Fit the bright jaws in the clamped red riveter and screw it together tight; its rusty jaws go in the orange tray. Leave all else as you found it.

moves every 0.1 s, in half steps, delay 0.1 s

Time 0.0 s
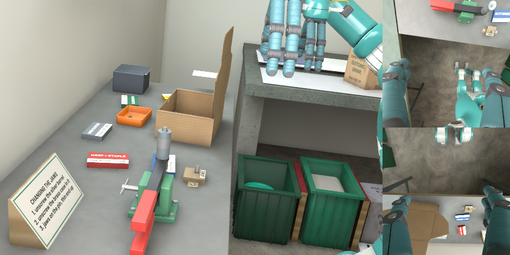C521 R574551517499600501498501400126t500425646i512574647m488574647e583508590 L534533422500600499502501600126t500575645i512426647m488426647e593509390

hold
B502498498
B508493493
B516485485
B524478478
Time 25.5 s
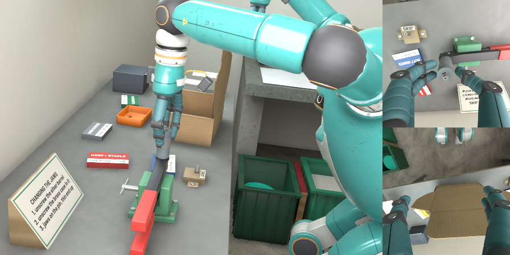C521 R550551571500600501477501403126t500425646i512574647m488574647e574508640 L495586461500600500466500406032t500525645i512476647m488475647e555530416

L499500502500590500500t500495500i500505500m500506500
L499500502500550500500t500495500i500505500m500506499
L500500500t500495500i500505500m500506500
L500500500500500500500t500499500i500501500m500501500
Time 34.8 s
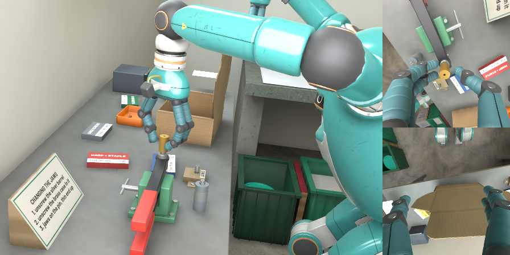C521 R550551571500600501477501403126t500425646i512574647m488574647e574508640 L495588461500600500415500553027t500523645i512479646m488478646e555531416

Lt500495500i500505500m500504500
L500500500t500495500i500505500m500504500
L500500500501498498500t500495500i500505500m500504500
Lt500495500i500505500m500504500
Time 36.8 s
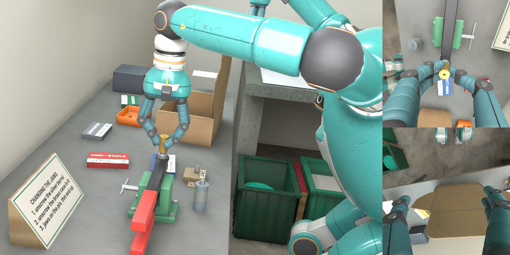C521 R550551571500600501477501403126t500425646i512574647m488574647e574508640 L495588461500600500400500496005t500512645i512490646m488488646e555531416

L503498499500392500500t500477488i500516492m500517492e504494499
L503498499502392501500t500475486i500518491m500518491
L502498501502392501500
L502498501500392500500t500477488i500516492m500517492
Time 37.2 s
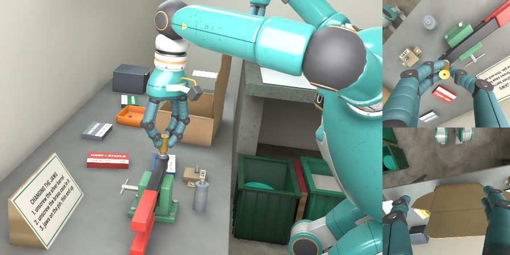C521 R550551571500600501477501403126t500425646i512574647m488574647e574508640 L495588460500600500433500426005t500512645i512490646m488489646e555531415

L502498501500390500500t500481491i500513494m500514494
L502498501500390500500t500479489i500515493m500516493
L501498503502392501500t500476487i500517492m500518492
L501498503502392501500t500475486i500518491m500519491e504492501
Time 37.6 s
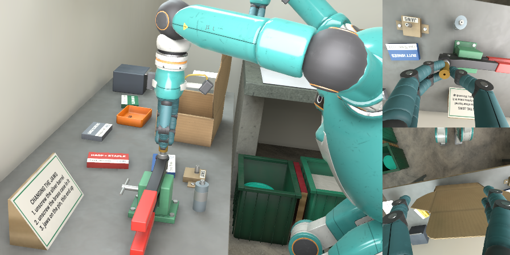C521 R550551571500600501477501403126t500425646i512574647m488574647e574508640 L496588460500600500507500400006t500512645i512490646m488489646e556531415

L501498503500392500500
L499498502500392500500
L499498502500392500500
L499498502502390501500
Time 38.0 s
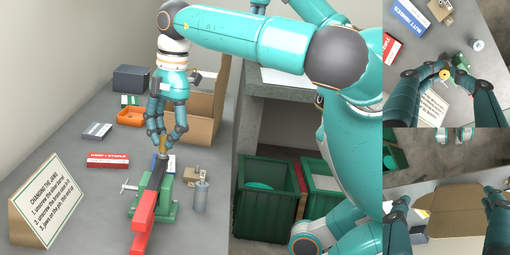C521 R550551571500600501477501403126t500425646i512574647m488574647e574508640 L496588460500600500576500434005t500512645i512490646m488489646e556530415

L499498502502390501500
L497498501500392500500
L497498503500392500500
L497498501500390500500
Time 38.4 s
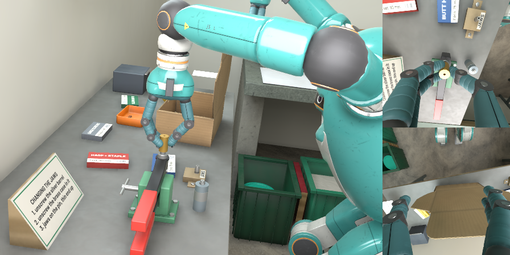C521 R550551571499600501477501403126t500425646i512574647m488574647e574508640 L496588461500600500600500508005t500512645i512490646m488489646e556531415

L497498501502390501500e501492503
L497498501500390500500
L497498501500392500500
L496498499500392500500
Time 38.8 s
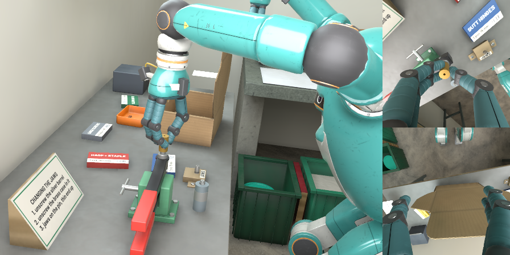C521 R550551571500600501477501403126t500425646i512574647m488574647e574508640 L496588461500600500563500578005t500512645i512490646m488489646e556530416

L496498499500392500500
L496498499500390500500
L498498499500390500500t500481490i500514494m500514493
L498498499500392500500t500493497i500505498m500505498
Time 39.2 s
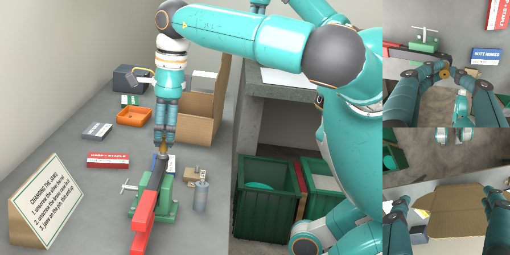C521 R550551571500600501477501403126t500425646i512574647m488574647e574508640 L495588462500600500488500599005t500512645i512490646m488489646e555530416

L499498497500400500500t500501500i500499500m500499500e501492503
L499498497500436500500t500502500i500498500m500498500
L500498500500476500500t500503500i500497500m500497500
L500500500t500503500i500496500m500497500
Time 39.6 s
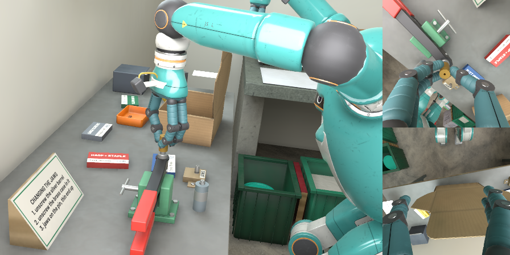C521 R550551571500600501477501403126t500425646i512574647m488574647e574508640 L495588461500600500436500577010t500514646i512488646m488486646e555529416

Lt500506500i500493500m500495500
Lt500504500i500493500m500495500
Lt500503500i500496500m500497500
L500502500500512500500
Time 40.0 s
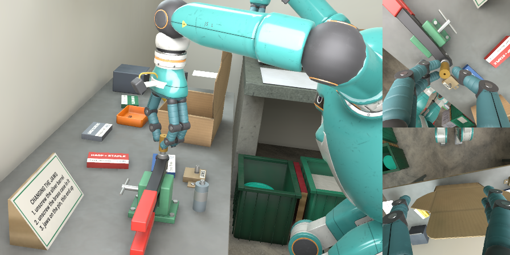C521 R550551571499600501477501403126t500425646i512574647m488574647e574508640 L495587461500600500436500577021t500519646i512481646m488481646e555529416

L502500501500552500500
L502500501500588500500
L502500501500602500500
L502500501500604500500
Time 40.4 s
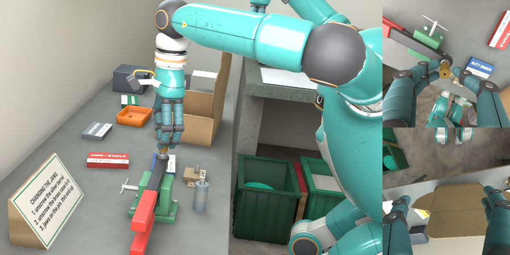C521 R550551571500600501477501403126t500425646i512574647m488574647e574508640 L495588461500600500474500597022t500520646i512481646m488481646e555529416

L503500499500606500500e504494499
L503500499500606500500
L502498501500606500500
L501502498500606500500
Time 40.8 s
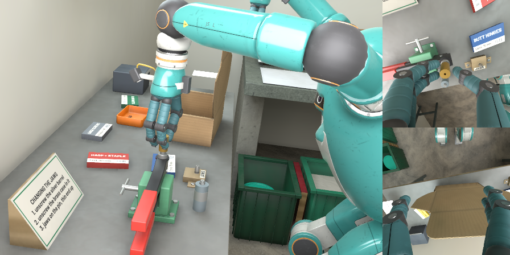C521 R550551571499600501477501403126t500425646i512574647m488574647e574508640 L496587461500600500549500587022t500520646i512481646m488481646e556529416

L501500498500606500500
L501500498499606502500
L501500498499606502500
L501500498500606500500
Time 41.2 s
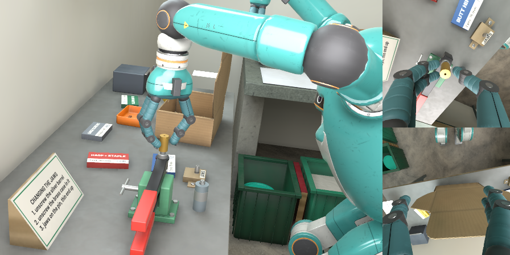C521 R550551571500600501477501403126t500425646i512574647m488574647e574508640 L496588461500600500596500527022t500520646i512481646m488481646e556530415

L501500498500606500500
L499500497500606500500
L499500497500606500500e501492503
L498500499498606499500
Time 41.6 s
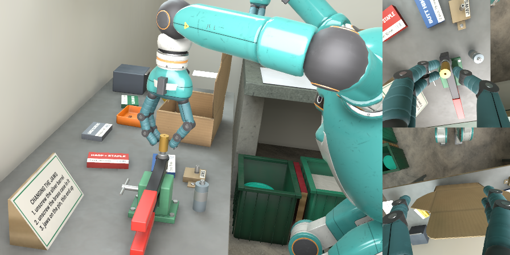C521 R550551571500600501477501403126t500425646i512574647m488574647e574508640 L496588461500600500588500452022t500520646i512481646m488481646e556531415

L497498501499606502500
L501502498500606500500
L499500497500606500500
L498500499500606500500
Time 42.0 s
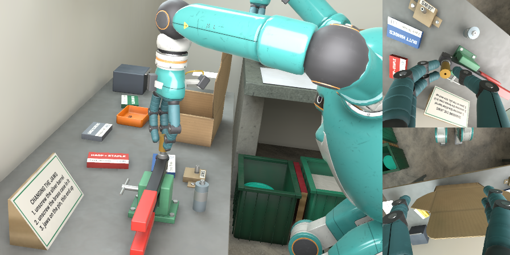C521 R550551571500600501477501403126t500425646i512574647m488574647e574508640 L496588460500600500528500404022t500520646i512481646m488481646e556530415

L497500501499606502500
L497500501499604502500t500495500i500505500m500504500
L500500500498606499500
L499500502498592499500t500495500m500504500
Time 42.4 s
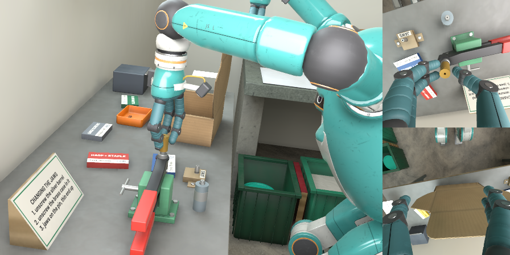C521 R550551571499600501477501403126t500425646i512574647m488574647e574508640 L495588460500600500453500412019t500518646i512482646m488482646e556531415

L499500502500552500500t500495500i500505500m500504500
Lt500495500i500505500m500504500
Lt500499500m500504500
L500500500500484500500t500500499i500500499m500505500
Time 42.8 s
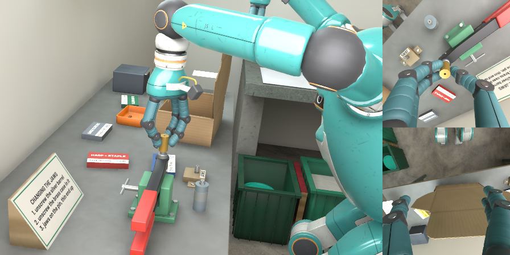C521 R550551571500600501477501403126t500425646i512574647m488574647e574508640 L495588461500600500427500432011t500514646i512487647m488486647e555531415

L500500500500444500500t500494498i500503499m500502499e502494501
L501500498500406500500t500488495i500507497m500505497
L503500499500390500500t500483493i500511496m500509496
L502500501500388500500t500483493i500512495m500510496
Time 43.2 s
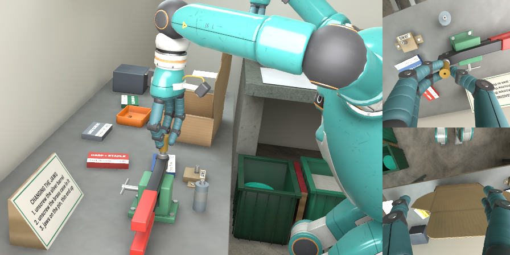C521 R550551571500600501477501403126t500425646i512574647m488574647e574508640 L495588460500600500466500406008t500513646i512487646m488488646e555530415

L502498501500388500500
L501500503502386501500t500485493i500512495
L501500503502386501500e504492501
L501498503500388500500
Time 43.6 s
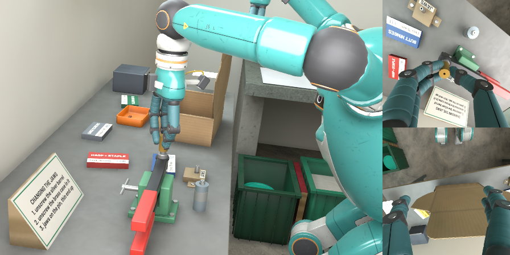C521 R550551571500600501477501403126t500425646i512574647m488574647e574508640 L496588460500600500547500412007t500512645i512487646m488489646e556531415

L501498504500388500500
L499500504500388500500
L499498504502386501500
L499498504502386501500
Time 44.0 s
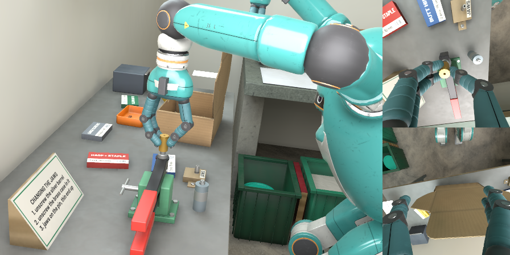C521 R550551571499600501477501403126t500425646i512574647m488574647e574508640 L496588461500600499597500474007t500512645i512488646m488489646e556530415

L497498503502386501500
L497498503500388500500
L497498503500388500500
L495500503500388500500e499492504
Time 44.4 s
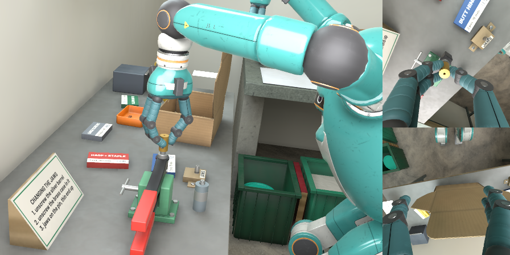C521 R550551571499600501477501403126t500425646i512574647m488574647e574508640 L496587461500600500584500554007t500512645i512488646m488489646e556530415

L496500501500386500500
L496498501500386500500
L496498501500386500500
L496498499500386500500
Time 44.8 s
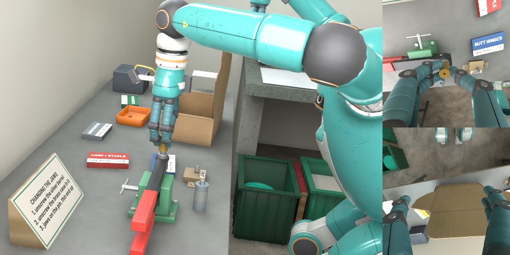C521 R550551571500600501477501403126t500425646i512574647m488574647e574508640 L496587462501600500517500599007t500512645i512487646m488489646e555529416

L496498499500388500500
L496498499500402500500t500490496i500508497m500506498
L499500497500440500500t500498499i500502499m500501499
L499500497500478500500t500501500i500499500m500499500e502494501
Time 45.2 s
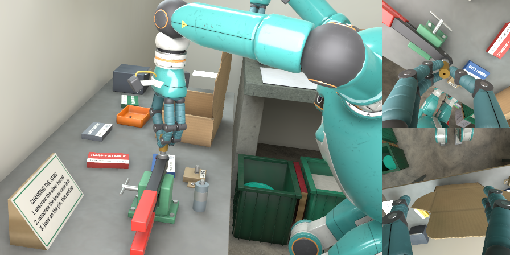C521 R550551571500600501477501403126t500425646i512574647m488574647e574508640 L495587462500600500446500584007t500512646i512487646m488488646e555530416

Lt500502500i500498500m500498500
Lt500503500i500496500m500496500
Lt500506500i500494500m500495500
Lt500506499m500494500
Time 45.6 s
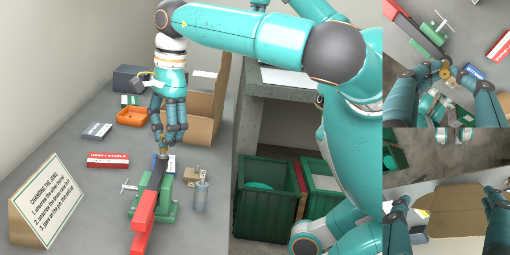C521 R550551571500600501477501403126t500425646i512574647m488574647e574508640 L495587461500600500442500582013t500516646i512485646m488486646e555529416

Lt500504499i500497500
L502500501500516500500m500498500
L502500501500560500500
L502500501499596502500
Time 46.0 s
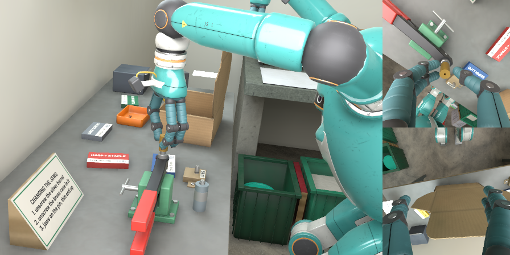C521 R550551571500600501477501403126t500425646i512574647m488574647e574508640 L495587461500600500450500587022t500520645i512481646m488481646e555529416

L502500501499610502500
L502500501500612500500
L502500501500614500500
L502500501500614500500e502496501
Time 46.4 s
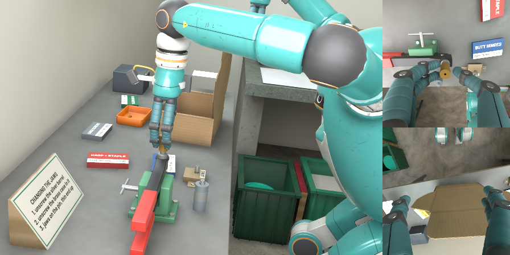C521 R550551571500600501477501403126t500425646i512574647m488574647e574508640 L496587461500600500528500596022t500521645i512481646m488481646e555530416

L503500499500614500500
L501498498500612500500
L501500496498612499500
L501500498499612502500
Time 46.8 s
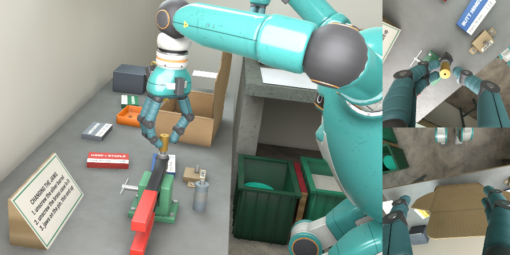C521 R550551571500600501477501403126t500425646i512574647m488574647e574508640 L496587461500600500590500544022t500521645i512481646m488481646e556530416

L501500498499614502500
L499500497500614500500
L498500499500612500500e499496502
L498500499500612500500
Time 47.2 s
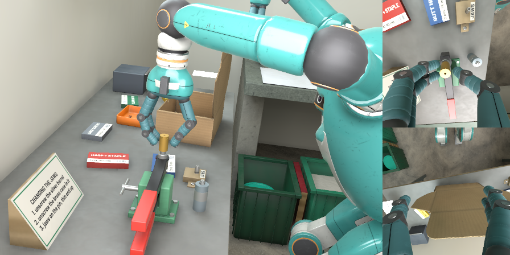C521 R550551571499600501477501403126t500425646i512574647m488574647e574508640 L496587461500600500593500463022t500521645i512481646m488481646e556531415

L500500500500614500500
L501502498498614499500
L498500499500612500500
L498498499500612500500
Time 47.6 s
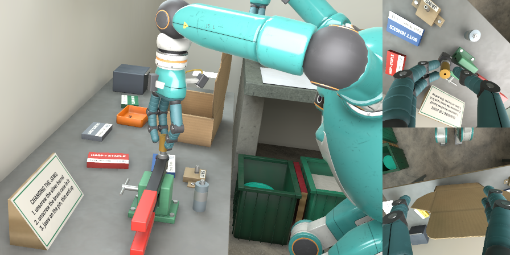C521 R550551571500600501477501403126t500425646i512574647m488574647e574508640 L496587460500600500536500407022t500521645i512481646m488481646e556530415

L498500499499614502500
L498500499499614502500t500496500i500505500m500504500e501494503
L497500501500612500500
L497498501500596500500
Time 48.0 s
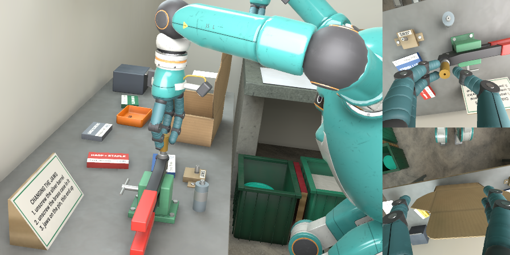C521 R550551571500600501477501403126t500425646i512574647m488574647e574508640 L495587460500600500455500411019t500519645i512482646m488482646e556530415

L500500500500552500500t500496500i500505500m500504500
Li500505500m500504500
L500500500t500496500i500505500m500504500
L500500500500480500500t500501501i500501500m500504501
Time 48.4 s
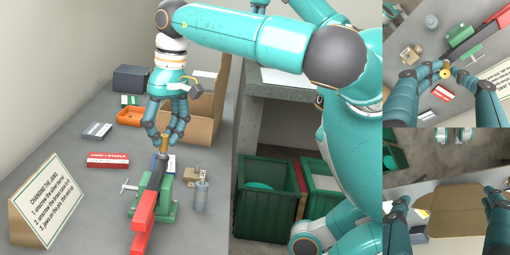C521 R550551571499600501477501403126t500425646i512574647m488574647e574508640 L495587461500600500428500430011t500515645i512487647m488486646e556530415

L500500500500438500500t500499500i500502499m500501500
L500500500500404500500t500493497i500506497m500505498
L501502498500390500500t500487494i500510496m500509495
L501500498500388500500t500485493i500511495m500510495
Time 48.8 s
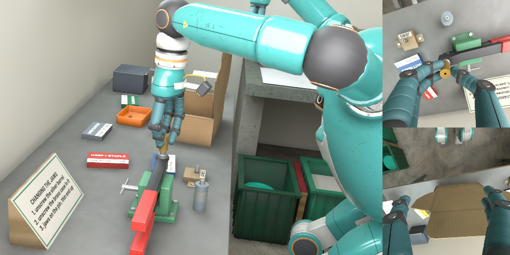C521 R550551571499600501477501403126t500425646i512574647m488574647e574508640 L495587460500600500470500404009t500514645i512488646m488488647e556530415

L502500501500388500500i500512496m500510496
L502500501500388500500e502494501
L501498503501388498500i500511496
L499498502503386499500
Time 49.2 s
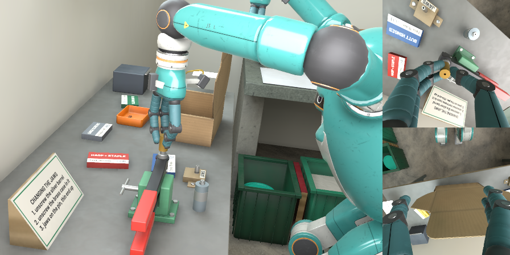C521 R550551571499600501477501403126t500425646i512574647m488574647e574508640 L496587460500600500550500413007t500513644i512489646m488489646e556530415

L499500502502386501500
L501498503500388500500
L499500502500388500500
L499500502500388500500e501492503
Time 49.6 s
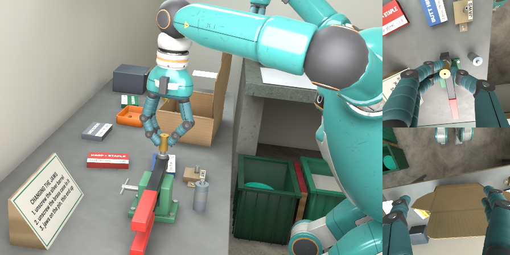C521 R550551571500600501477501403126t500425646i512574647m488574647e574508640 L496587461500600500598500478007t500513644i512489646m488489646e556530415

L499498502500388500500
L499498502500388500500
L497500501501386498500
L497500501501388498500
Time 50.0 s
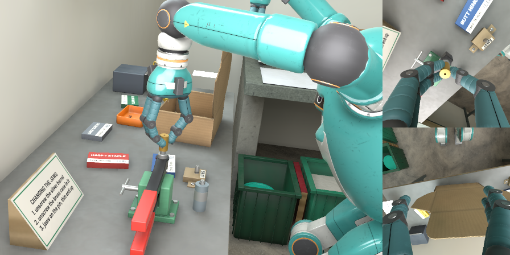C521 R550551571500600501477501403126t500425646i512574647m488574647e574508640 L496587461500600500582500557007t500513644i512490646m488489646e556529416

L497498501500388500500
L497498501500388500500
L497500501500388500500
L497500501500388500500e499496502
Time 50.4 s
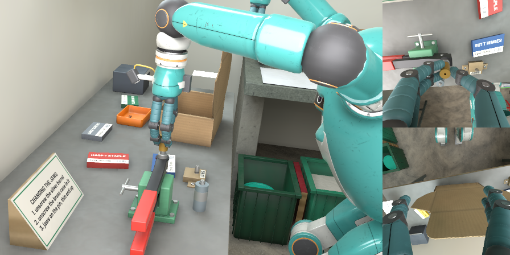C521 R550551571500600501477501403126t500425646i512574647m488574647e574508640 L496587461500600500514500599007t500513644i512490646m488489646e555530416

L498498499500386500500
L498498499500404500500t500492497i500506498m500506498
L498500499500446500500t500499500i500501500m500501500
L500500500500480500500t500501500i500499500m500499500
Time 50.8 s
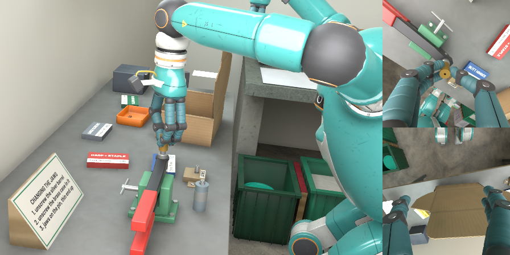C521 R550551571500600501477501403126t500425646i512574647m488574647e574508640 L495587461500600500445500583007t500513645i512489647m488488646e555529416

Lt500502500i500498500m500498500
L500500500t500503499i500497499m500497499
Lt500504500i500496500m500496500
Lt500503500i500496500m500496500
Lt500501500i500497500
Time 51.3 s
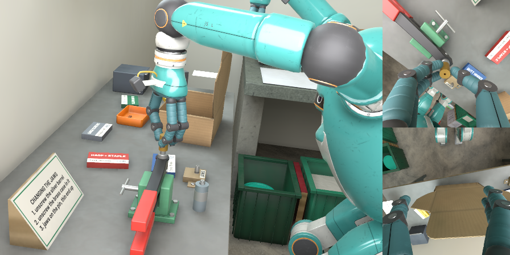C521 R550551571500600501477501403126t500425646i512574647m488574647e574508640 L495587461500600500441500581014t500517645i512486646m488485646e555529416

L500500500500524500500t500501500i500497500m500498500
L500500500500564500500
L502500501500594500500t500502501i500498500m500499500e502496501
L502500501500602500500
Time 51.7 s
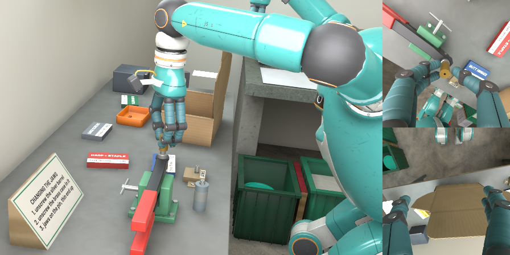C521 R550551571500600501477501403126t500425646i512574647m488574647e574508640 L495587461500600500460500592019t500519645i512482647m488482646e555530416

L502500501499604502500
L503502499500604500500
L503500499500604500500
L502500501500606500500
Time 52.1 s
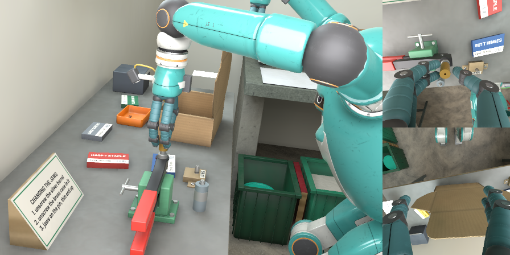C521 R550551571500600501477501403126t500425646i512574647m488574647e574508640 L496587461500600500534500594021t500520646i512481647m488482646e555530416

L500500500500606500500
L501500498500604500500e502496501
L501500498500604500500
L501498498499604502500
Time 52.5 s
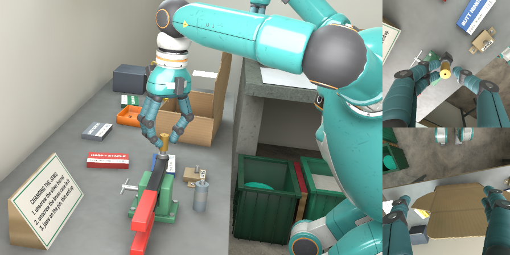C521 R550551571500600501477501403126t500425646i512574647m488574647e574508640 L496587461500600500590500544021t500520646i512481647m488482646e556530416

L501500498500604500500
L501500498500604500500
L499500497500604500500
L499500497500604500500
